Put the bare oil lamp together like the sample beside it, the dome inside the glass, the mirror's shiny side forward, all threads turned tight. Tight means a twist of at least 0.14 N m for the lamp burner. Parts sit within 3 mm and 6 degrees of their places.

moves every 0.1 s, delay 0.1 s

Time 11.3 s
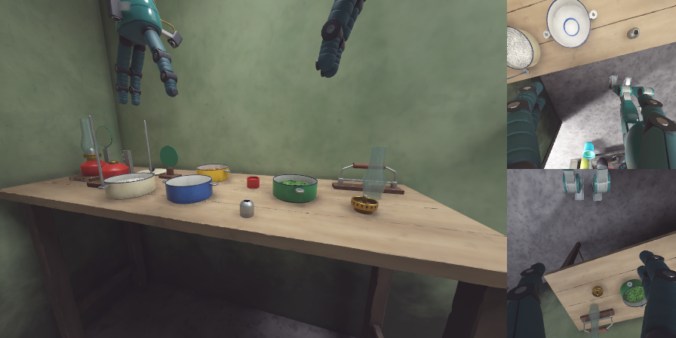C511 R535479286500600501416499554126t500425646i512574647m488574647e598433247 L453479333500600500584500445126t500575645i512426647m488426647e393422288

hold
B504498496
B514493485
B527487471
B539480458
B548475449
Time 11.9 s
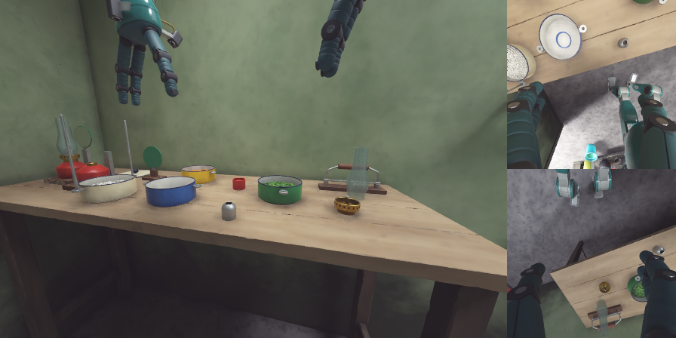C511 R535479286500600501416500554126t500425646i512574647m488574647e596433248 L453479333501600501584500445126t500575645i512426647m488426647e390422285

B553473444
B553473443
B549474446
B542477453
B532483465
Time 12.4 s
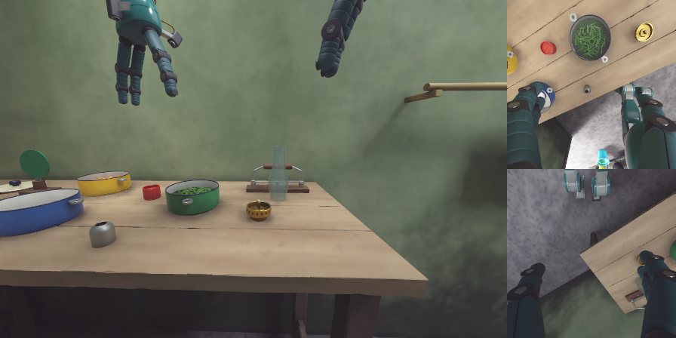C512 R535479286500600501416499554126t500425646i512574647m488574647e595433247 L453479333500600500584500445126t500575645i512426647m488426647e389422284

B519490479
B507497492
hold
hold
hold
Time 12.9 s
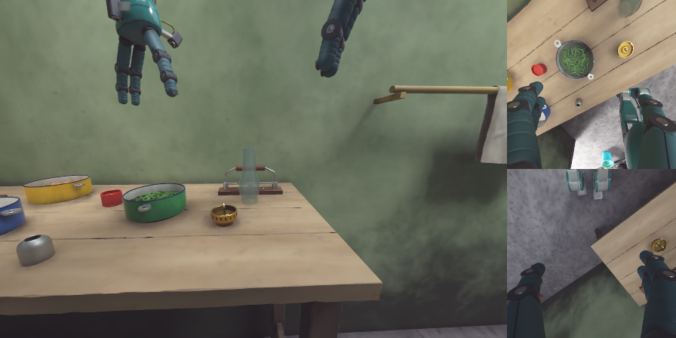C511 R535479286500600501416499554126t500425646i512574647m488574647e599434247 L453479333500600500584500445126t500575645i512426647m488426647e393422288

hold
hold
hold
Rt500501500i500499500m500499500 L504505491500511500500t500498500i500502500m500502500
Rt500510500i500490500m500490500 L511512482500524500500t500490500i500510500m500510500
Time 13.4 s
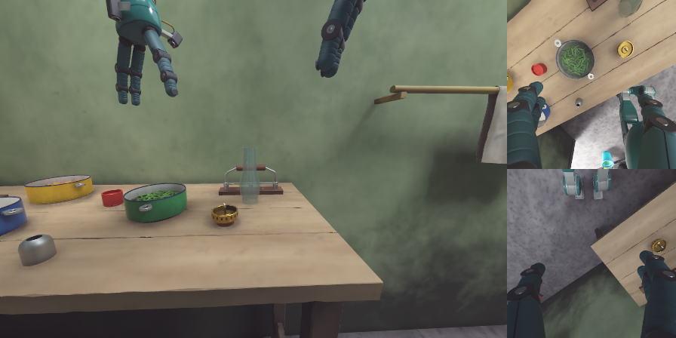C511 R535479286500600501416499554126t500425646i512574647m488574647e598433247 L453479332500600500583500444126t500575645i512426647m488426647e393422288

Rt500512500i500488500m500488500 L519520475500536500500t500488500i500512500m500512500
Rt500511499i500489499m500489499 L524524473500543500500t500489500i500511500m500511500
Rt500508499i500490499m500490499 L521522480500536500500t500492500i500511500m500511500
Rt500506500i500489500m500489500 L515517489500525500500t500494500i500511500m500511500
Rt500506500i500488500m500488500 L512514494499519499500t500495500i500511500m500511500
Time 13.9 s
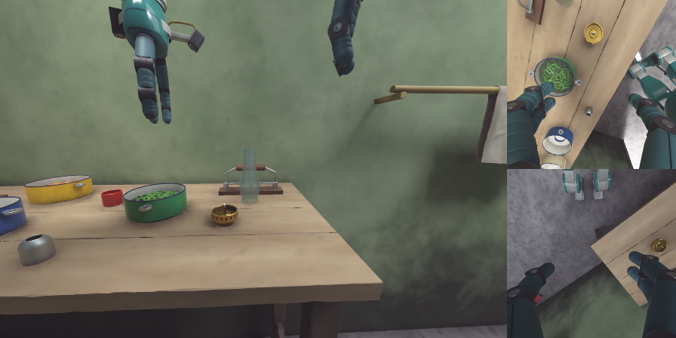C511 R535479286500600501416499554100t500440645i512557646m488557646e598433247 L462490321500600501534501406100t500560646i512443647m488443647e391431296

Rt500506500i500488500m500488500 L513513494499518499500t500494500i500510500m500510500
Rt500507500i500488500m500488500 L513513494500518500500t500493500i500504500m500504500e508553539
Rt500508500i500488500m500488500 L518520498500526500500t500492500i500504500m500504500e517562544
Rt500508500i500495500m500495500 L527530503500539500500t500497500i500500499m500500499e529559543
Rt500509500i500495500m500495500 L531536509500548501500t500497500i500507500m500507500e534549536
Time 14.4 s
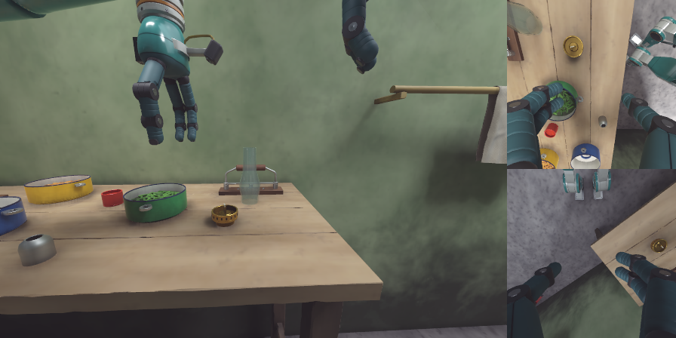C511 R535479286500600501416499554072t500450646i512540647m488540647e598433247 L470499319501600500491500400080t500550646i512453647m488453647e395453313

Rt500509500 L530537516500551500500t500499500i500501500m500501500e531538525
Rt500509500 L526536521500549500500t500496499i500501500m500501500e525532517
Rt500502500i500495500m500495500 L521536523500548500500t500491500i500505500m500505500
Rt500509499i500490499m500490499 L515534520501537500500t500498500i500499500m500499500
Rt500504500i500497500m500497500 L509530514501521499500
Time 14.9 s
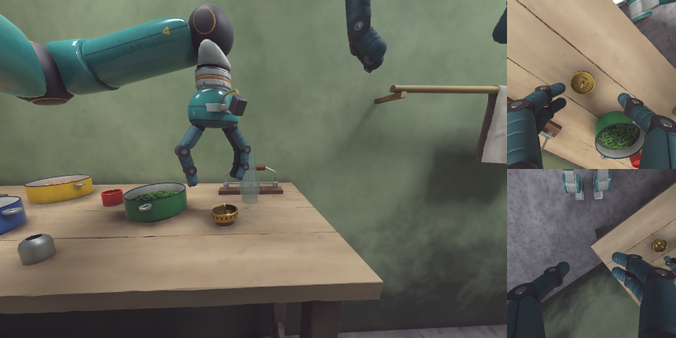C511 R535479286500600501416499554057t500461646i512535647m488535647e598433247 L484518329500600499417499444069t500544646i512458647m488458647e411475327

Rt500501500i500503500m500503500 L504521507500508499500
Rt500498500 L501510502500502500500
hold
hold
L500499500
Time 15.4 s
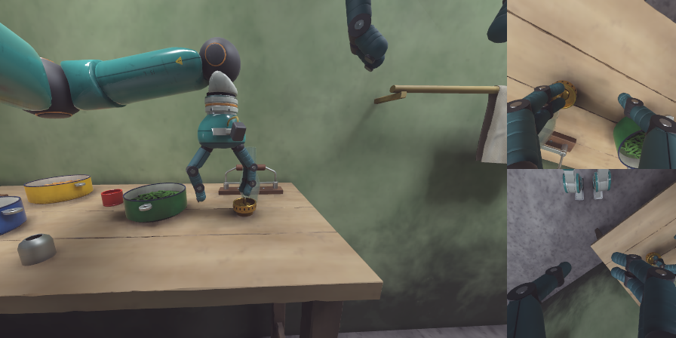C511 R535479286500600501416499554055t500463645i512535646m488535646e598433247 L486526332500600500411500455074t500546646i512455647m488455647e413480327

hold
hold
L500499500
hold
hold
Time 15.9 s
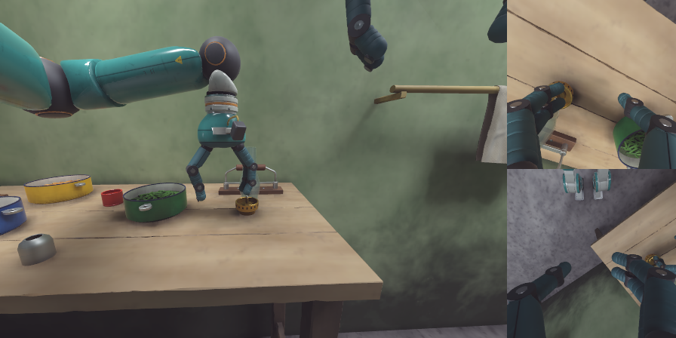C511 R535479286500600501416499554056t500463645i512536646m488536646e598433247 L486525332500600500411500455074t500546646i512455647m488455647e413480327

L501500501
L505501507
L511501513
L518502520e519504508
L521502525e522499509
L519502523e520497508
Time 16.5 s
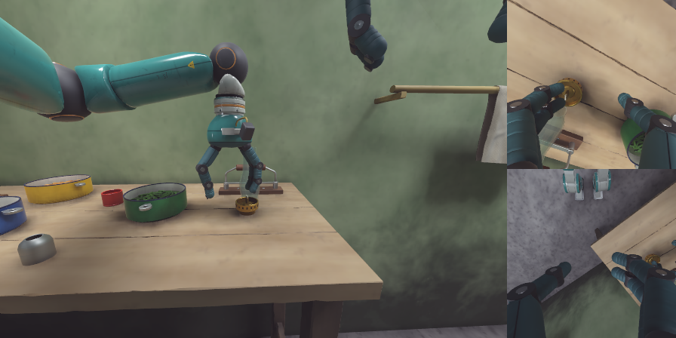C511 R535479286500600501416499554056t500463645i512536646m488536646e598433247 L490526337500600500411500455074t500546646i512455647m488455647e418481329

L514501516501501500500
L507501508
hold
hold
hold
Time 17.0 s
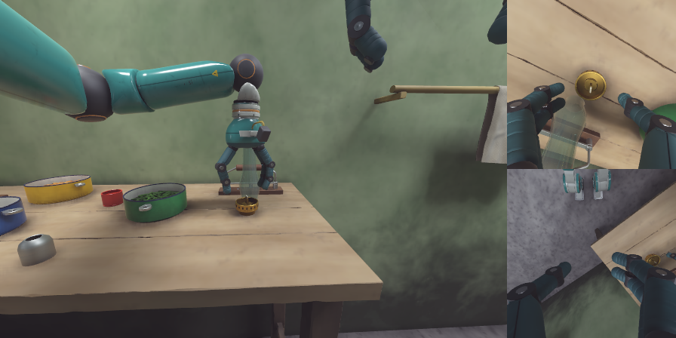C511 R535479286500600501416499554056t500463645i512536646m488536646e598433247 L496527344500600500411500455074t500546646i512455647m488455647e425481332

L500511500
L501523499t500497500i500504500m500504500
L500525499t500496500i500505500m500505500
L500520500t500496500i500505500m500505500
L500512500t500500499i500501500m500501500
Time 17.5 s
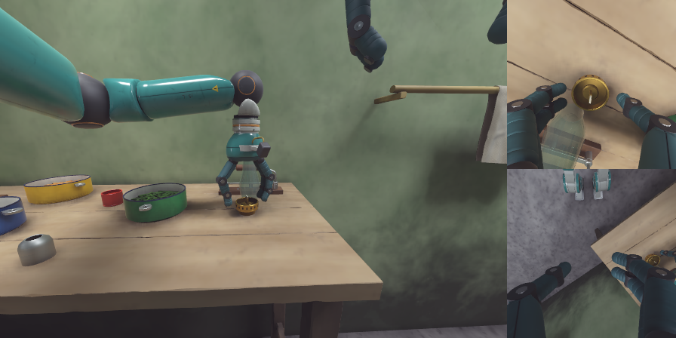C511 R535479286500600501416499554056t500463645i512536646m488536646e598433247 L496535344500600500411500455068t500544646i512458647m488458647e424484331

Lt500495500i500504500m500504500
Lt500498500i500501500m500501500
Lt500495500i500504500m500504500
Li500503500m500503500
Lt500495500i500505500m500505500
Lt500495500i500505500m500505500
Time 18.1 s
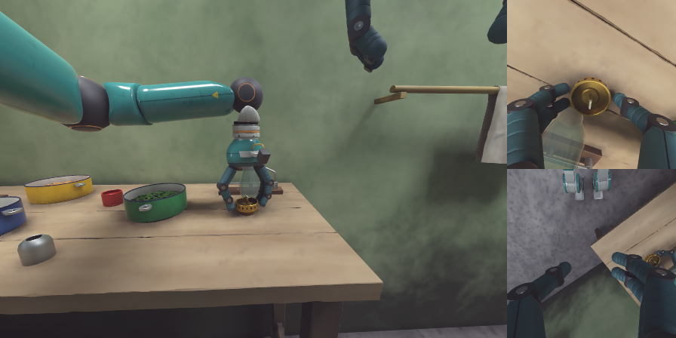C511 R535479286500600501416499554056t500463645i512536646m488536646e598433247 L496537344500600500411500455060t500539646i512462647m488462647e424486331

Lt500495500i500505500m500505500
Lt500495500i500505500m500505500
Lt500499500i500505500m500505500
Lt500494499i500504499m500504499
Lt500487497i500509498m500509498
Lt500480495i500513497m500513497
hold
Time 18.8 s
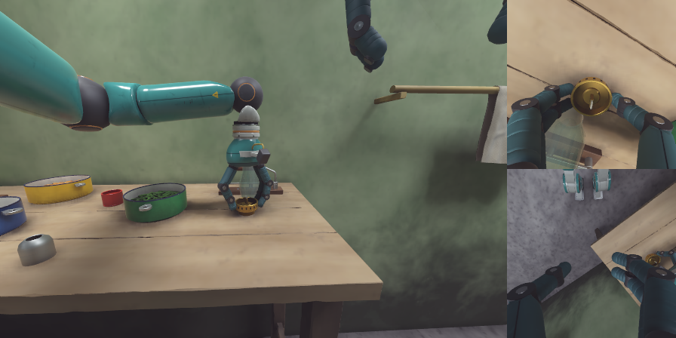C511 R535479286500600501416499554056t500463645i512536646m488536646e598433247 L496537344500600500411500455048t500534646i512468647m488468647e424486331

Lt500481495i500514497m500514497
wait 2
R512505497 L500486500
R526510494 L501469499
R541515491 L503452496e505476505
R550519489 L505443493e507464506
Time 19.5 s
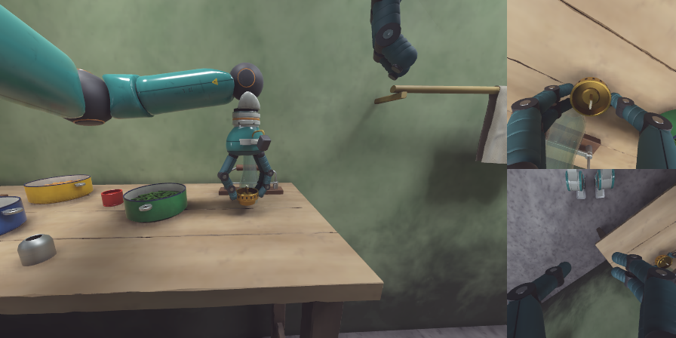C511 R542482284500600501416499554056t500463645i512536646m488536646e602435244 L497528344500600500411500455047t500532645i512468647m488468647e424483331

R555522488 L506437490e507455505
R556522487499500500500 L506437489500499501500e511455504
R556522487 L507437488e510453501
R555522487 L508438487e512454499
R555520488 L508437487
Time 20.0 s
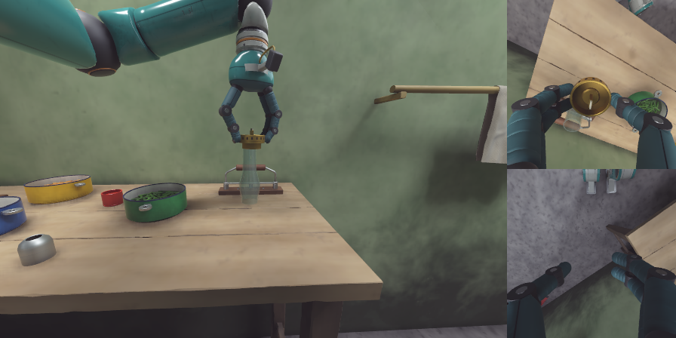C511 R572494278500600501416499554056t500463645i512536646m488536646e620445224 L500495338500600500411500455047t500532645i512468647m488468647e429461333

R553521488 L507440487e512456493
R545517491 L507448489500500500500e508455490
R533513493 L504460492e508466491
R518507496 L502479496e505483495
R506502499 L501493499
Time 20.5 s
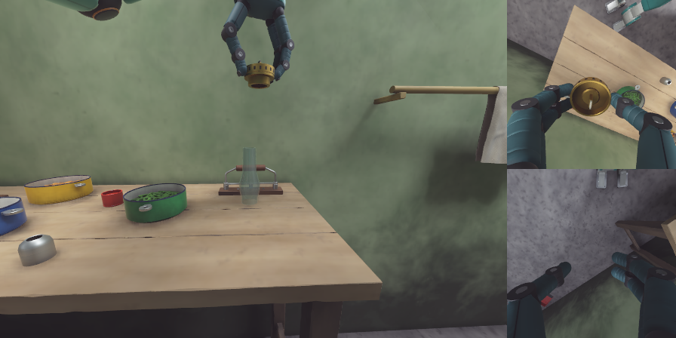C511 R595503273500600500416500554056t500463645i512536646m488536646e627451206 L503469332500600500411500455047t500532645i512468647m488468647e435439330

hold
hold
hold
hold
R499500500 L500501500
hold
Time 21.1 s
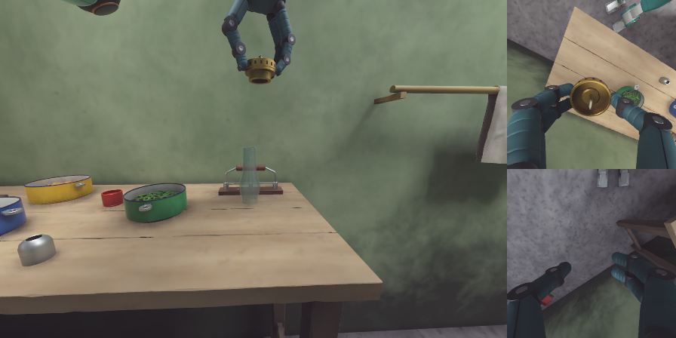C511 R596503272500600500416500554056t500463645i512536646m488536646e627451205 L503468332500600500411500455047t500532645i512468647m488468647e435438329

R499499500
L500500501
hold
L500500500
B500501501
B500504504
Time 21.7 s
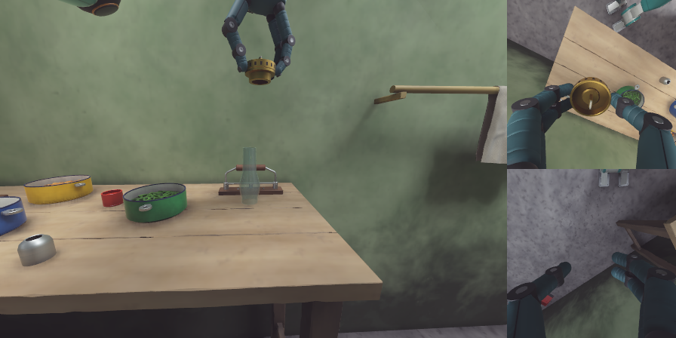C511 R595503272500600500416500554056t500463645i512536646m488536646e627451205 L503468332500600500411500455047t500532645i512468647m488468647e435438329

B500507509
R499500501 B499511515
B499515520
B500519524
B500522528
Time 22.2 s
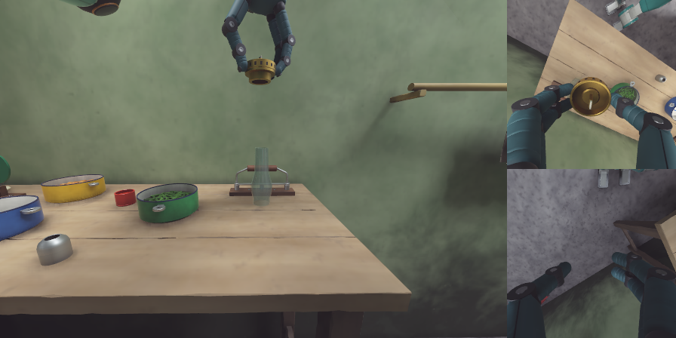C511 R595503273500600500416500554056t500463645i512536646m488536646e627451205 L503468332500600500411500455047t500532645i512468647m488468647e435438330

B499525532
B499528536
B499530539
B498533542
B498535544
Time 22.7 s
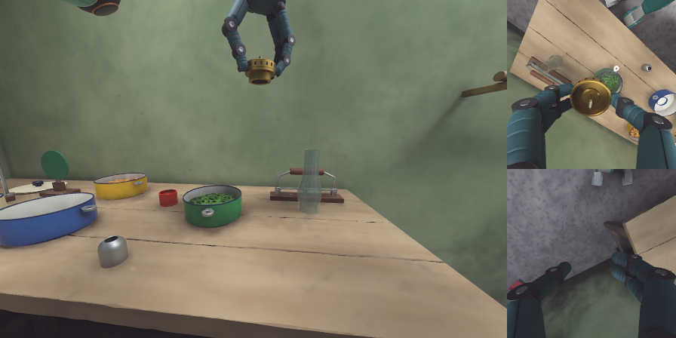C511 R595503273500600500416500554056t500463645i512536646m488536646e627451205 L503468332500600500411500455047t500532645i512468647m488468647e435438330

B498536547
B498537548
B498538550
B499539550
B498539550
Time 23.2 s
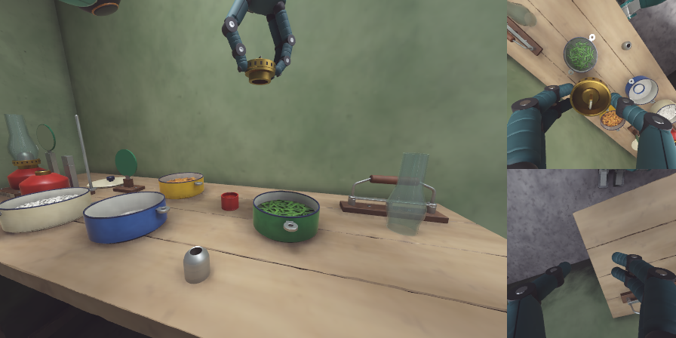C511 R595503273500600500416500554056t500463645i512536646m488536646e627451205 L503468332500600500411500455047t500532645i512468647m488468647e435438329

B498539550
B498537549
B498537548
B498535545
B499534543
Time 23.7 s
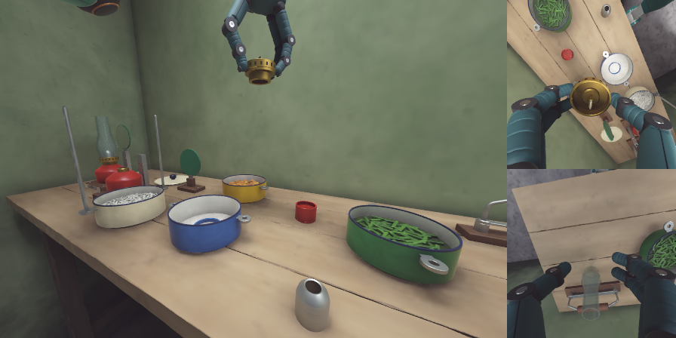C511 R595503273500600500416500554056t500463645i512536646m488536646e625451208 L503468332500600500411500455047t500532645i512468647m488468647e431438329

B499531540
B499529537
B499526534
B499523530
B500520526
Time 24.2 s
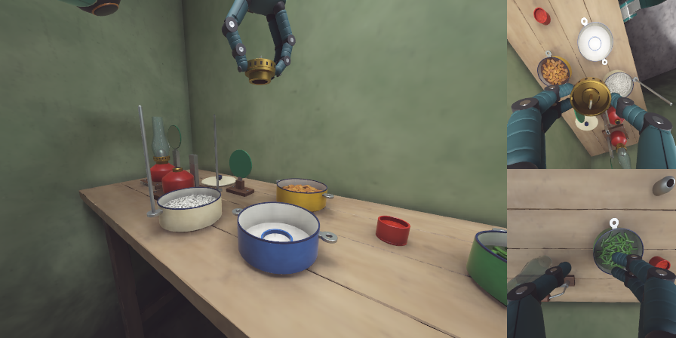C511 R596503273500600500416500554056t500463645i512536646m488536646e627451205 L503468332500600500411500455047t500532645i512468647m488468647e435438329

B500516521
B500512516
B500509512
B500506507
hold
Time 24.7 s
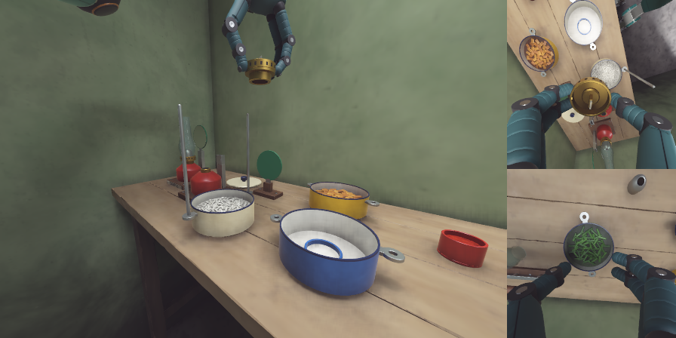C511 R595503273500600500416500554056t500463645i512536646m488536646e627451205 L503468332500600500411500455047t500532645i512468647m488468647e435438329

hold
hold
L498487502500489500500
L493475507500476500500e497480491
L484469518501463500500e488469483
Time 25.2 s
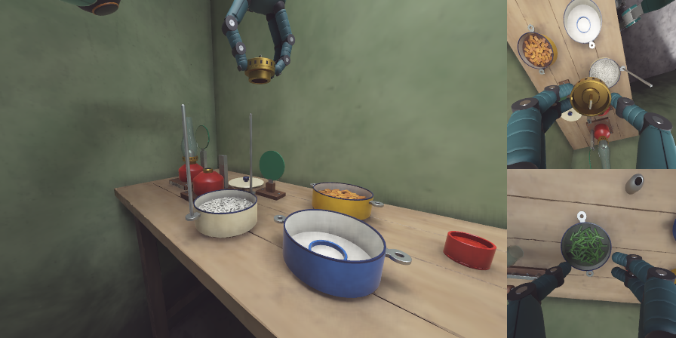C511 R596503273500600500416500554056t500463645i512536646m488536646e627451205 L503466332500600500413500450047t500532645i512468647m488468647e435437329

L473471528501454500500e482475483
L464481537501450499500e479490489
L461495541501450500500e480501494
L462509541501449500500e480507497
L464519538501449500500e480511498
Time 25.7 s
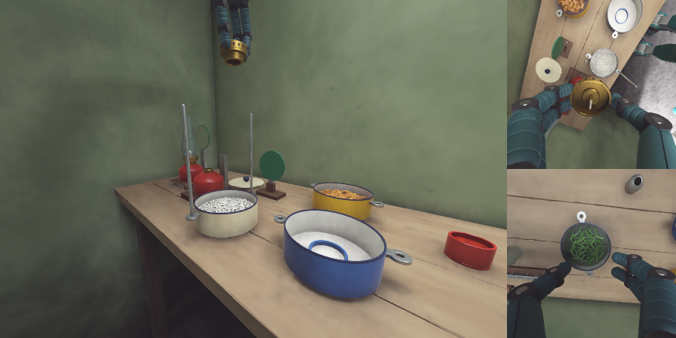C511 R595503273500600500416500554056t500463645i512536646m488536646e627451205 L488455348500600500478500402047t500532645i512468647m488468647e426428323

L469531533501450500500e480513498
L474542528501450500500
L480548521502450500500
L485553515501449500500
L490556510501449500500
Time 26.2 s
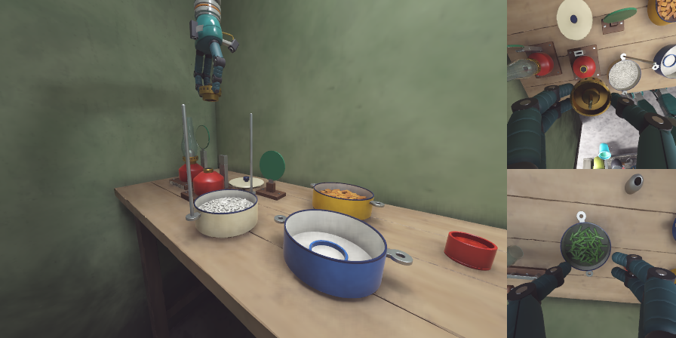C511 R595503273500600500416500554056t500463645i512536646m488536646e627451205 L473473364500600500566500425047t500532645i512468647m488468647e416436322

L493557507501449500500
L496555504501451500500
L497553502501454500500
L499544500501469499500
L500533500501485499500
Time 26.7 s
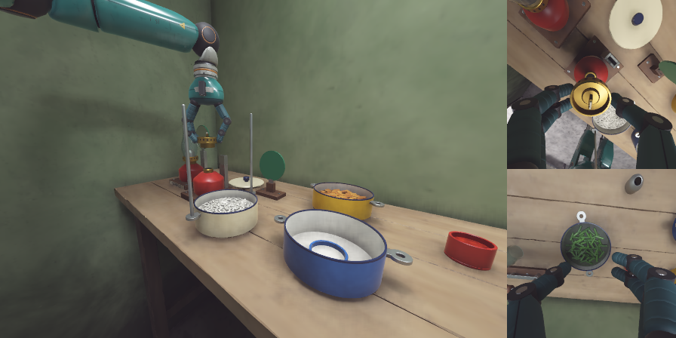C511 R596503273500600500416500554056t500463645i512536646m488536646e627451205 L470503368499600499600501507047t500532645i512468647m488468647e412444323

L500518500
L500505500500499500500
hold
hold
hold
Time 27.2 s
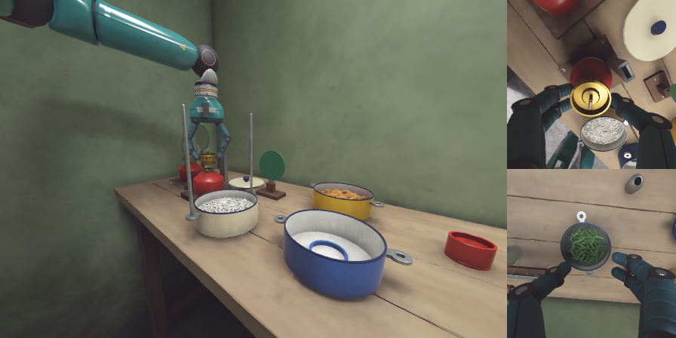C511 R595503273500600500416500554056t500463645i512536646m488536646e627451205 L469512368500600500598500521047t500532645i512468647m488468647e411446323

hold
L500501500500499500500
L500503501500497500500
L500505501500496500500e502497500
L500505501501496500500
L500504502501495500500
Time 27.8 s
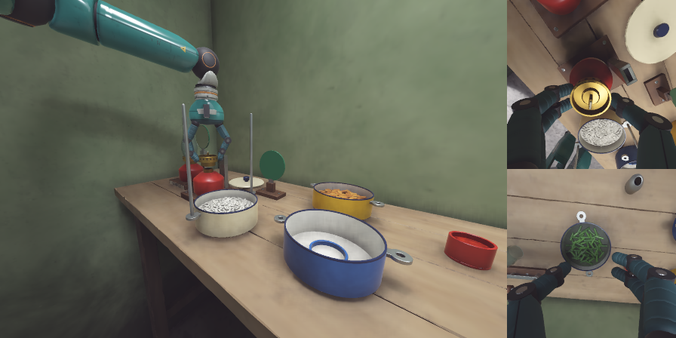C511 R595503273500600500416500554056t500463645i512536646m488536646e627451205 L470513368500600500597500525047t500532645i512468647m488468647e412445323

L499504502500495500500
L499504501500496500500
L500504500
L500505500
L500505500
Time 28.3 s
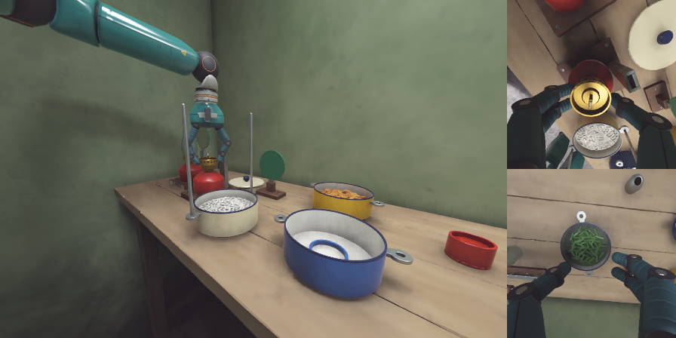C511 R596503273500600500416500554056t500463645i512536646m488536646e627451205 L469515369500600500595500531047t500532645i512468647m488468647e412445323

L500504500
L501503500
L500500500
Lt500483496i500516497m500516497
hold
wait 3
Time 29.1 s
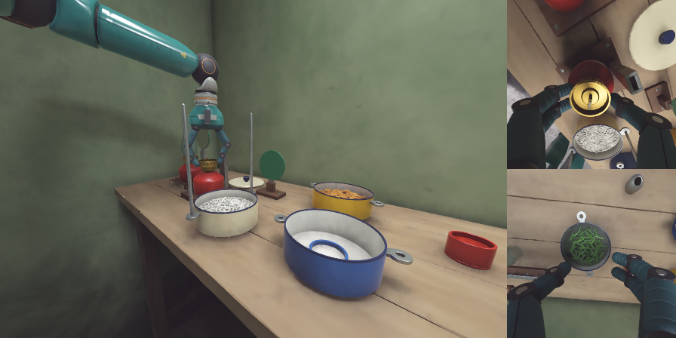C511 R596503273500600500416500554056t500463645i512536646m488536646e627451205 L469516369500600501595500531047t500531645i512468647m488468647e412446324

L500500500500502500500
L500501500500513500500
L501501500499525501500
L501501499499535501500
L501501499499542500500
L500501499499546500500
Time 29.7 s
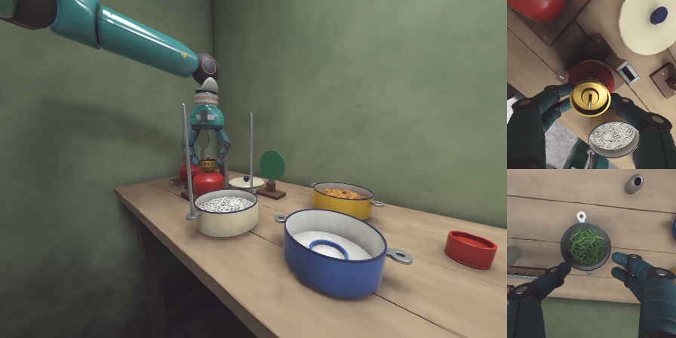C511 R596503273500600500416500554056t500463645i512536646m488536646e627451205 L469516369500600500600500499047t500531645i512468647m488468647e412446324

L500501499499546501500
L501501499500546501500
L501501500500546500500
L500501500499546500500
L500501499499546501500
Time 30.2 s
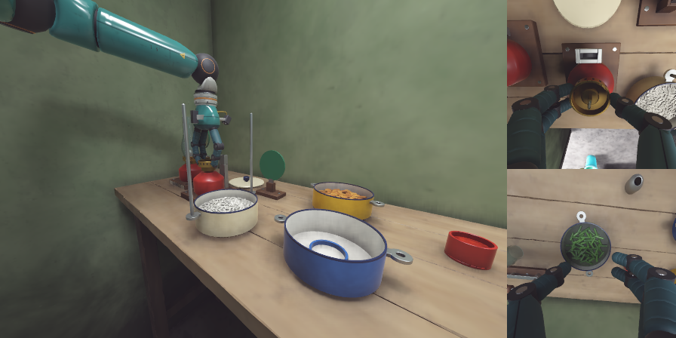C511 R596503273500600500416500554056t500463645i512536646m488536646e627451205 L469517369500600501565500424047t500531645i512468647m488468647e411448324

L501501499499546501500
L501501500499538500500
L501501500500520500500
hold
hold
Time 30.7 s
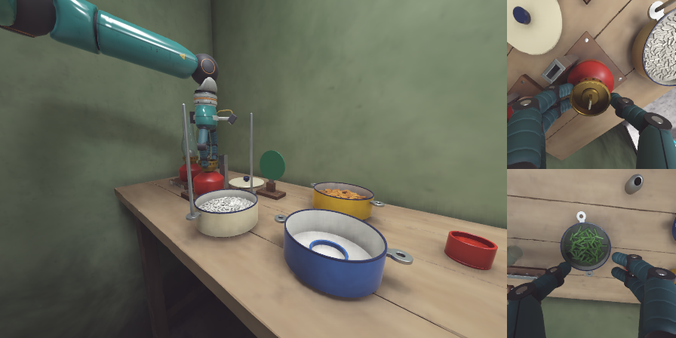C511 R596503273500600500416500554056t500463645i512536646m488536646e627451205 L469516369500600500503500400047t500531645i512468647m488468647e411449324

L502501499500498500500t500486497i500513497m500513497
L502502499500493499500t500495499i500505499m500505499
L502502499500474499500t500501500i500499500m500499500
L503501499500455499500t500502500i500498500m500498500e503497501
L502501500500445500500t500503500i500497500m500497500
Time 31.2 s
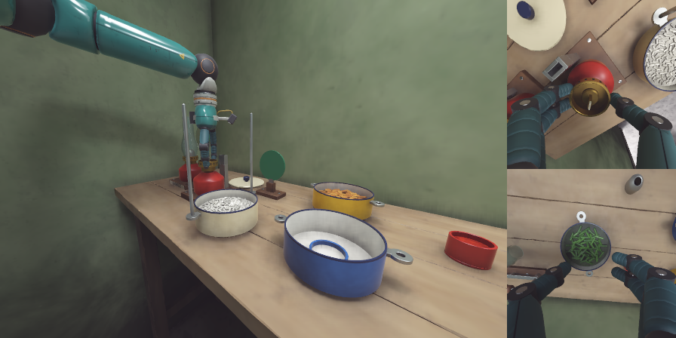C511 R596503273500600500416500554056t500463645i512536646m488536646e627451205 L469517368500600500511500401048t500532645i512467647m488467647e411449324

L501500500500443500500t500504500i500497500m500498500
L500500500501443500500
L500500500501444500500
L500500501501444500500e502496500
L500500501501445500500t500496500i500504499m500505499
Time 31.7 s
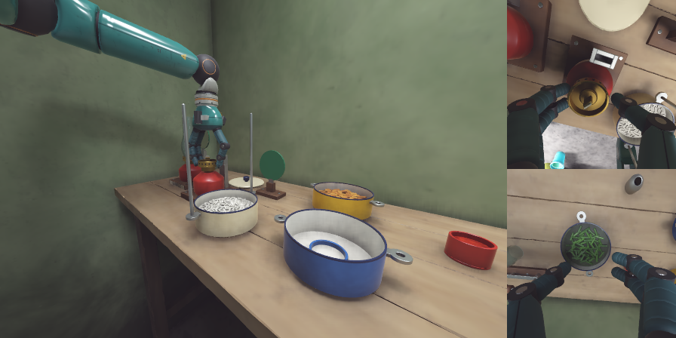C511 R596503273500600500416500554056t500463645i512536646m488536646e627451205 L470517368500600500593500465056t500536645i512463647m488463647e411449324

L500499501501453500500i500501499
L500500500500468500500m500505500
L500500500500502500500i500502500m500501500
L500501500500536500500t500493498i500507499m500506499
L500500500499553500500t500486497i500512499m500511498
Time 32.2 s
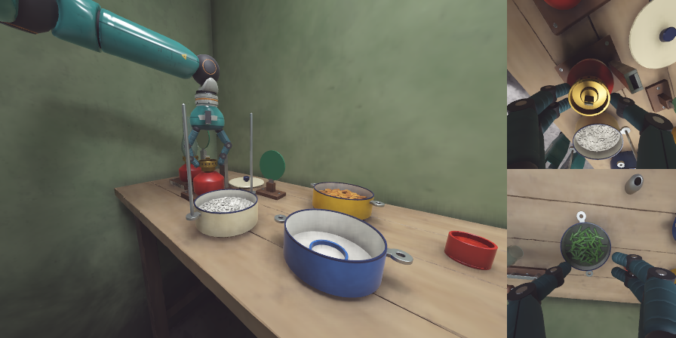C511 R596503273500600500416500554056t500463645i512536646m488536646e627451205 L470517369500600500597500524051t500533645i512464646m488466647e412448324

L500500500499557500500t500484496i500514498m500513498
L501500500499557500500t500484496i500515498m500515497e500500500
L501500500500556500500t500485497i500514498m500513498
L501500500499557499500t500487497i500512498m500512498
L501500500499556499500t500491498i500508499m500508499e500500500
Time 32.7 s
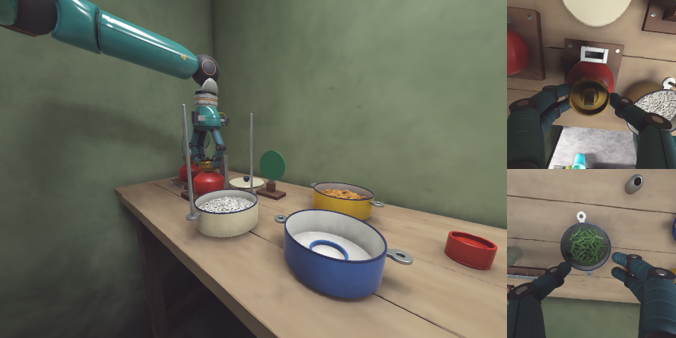C511 R596503273500600500416500554056t500463645i512536646m488536646e627451205 L469517368500600500579500438047t500531645i512466646m488467646e411449324

L502500500499553500500t500497500i500503500m500503500
L502500500500543500500t500501500i500499500m500499500
L503500500500505500500t500502500i500498500m500498500
L503500500500466499500t500503500i500497500m500497500
L502500500500448499500e503497501
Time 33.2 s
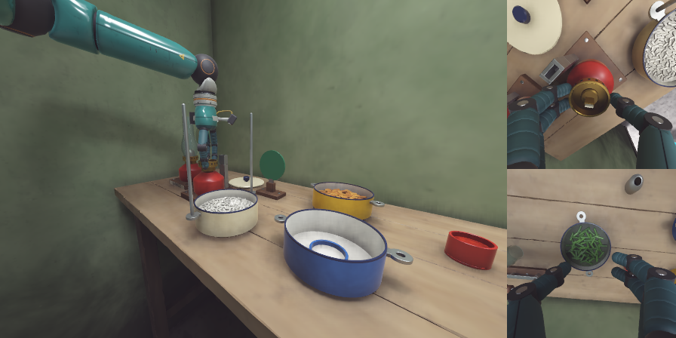C511 R595503273500600500416500554056t500463645i512536646m488536646e627451205 L469517368500600500510500401051t500533645i512465647m488465647e411449324

L500501500500444500500i500500499
L500500500501443500500i500501500
L500500501501444500500
L500500501501444500500
L500500500500444500500t500497500i500500501m500504500e503497501
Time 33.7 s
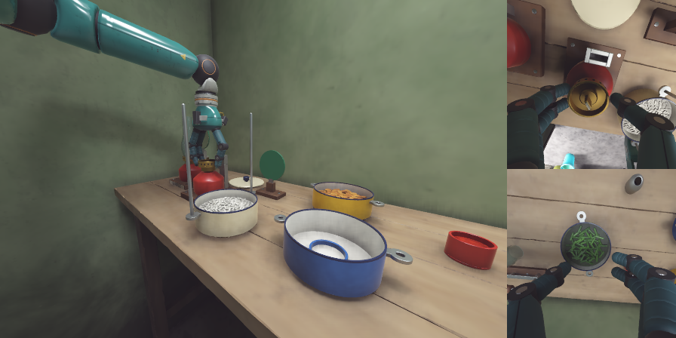C511 R596503273500600500416500554056t500463645i512536646m488536646e627451205 L470517369500600500590500456055t500535645i512463646m488463647e411448324

L500500500501447500500i500499500m500505500
L500500501501458500500m500505500
L500500500500495500500i500502500m500501500
L501500500499534500500t500493498i500507499m500505499
L500500500499553500500t500486496i500512498m500510498
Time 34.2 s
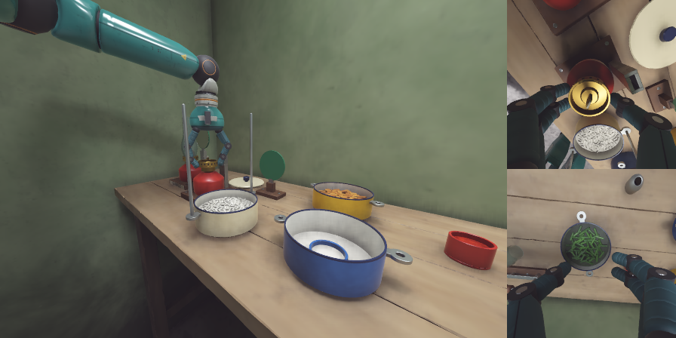C511 R596503273500600500416500554056t500463645i512536646m488536646e627451205 L470517369500600500597500524051t500533646i512463647m488466647e412448324

L500500500500557500500t500484495i500514497m500513497e499499499
L500500500500557500500t500487497i500512498
L500500500499557500500t500487497
L501499500499556500500t500488497m500511498
L501500500499554500500t500491498i500508499m500508499
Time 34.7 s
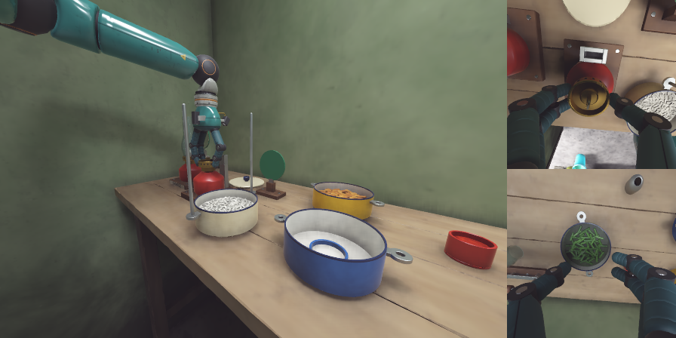C511 R596502273500600500416500554056t500463645i512536646m488536646e627451205 L469517368500600500572500430047t500530645i512466646m488467646e411448324

L502500500499548499500t500497500i500502500m500503500e500500500
L502499500499539499500t500501500i500499500m500499500
L502500500500523499500t500502500i500498500m500498500
L502500500500508500500t500502500i500497500m500497500
hold
